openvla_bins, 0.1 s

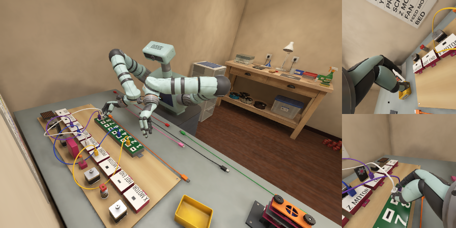R -374 7 855, -54 83 -14, -75 -39 53, 4, tips 13 27 104, 13 51 105, 6 37 53. L -90 75 608, 14 97 18, 25 -21 94, 18, tips 13 -18 104, 13 -60 106, 6 -37 62. Base. Camera 565, 12 -85 -51

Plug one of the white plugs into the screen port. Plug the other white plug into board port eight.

127 131 129 127 127 126 0 128 128 128 128 128 128 128 128 128 128 128 128 128 128 128 56 128 128 128 128 128 128 128 128 128 128 128 128
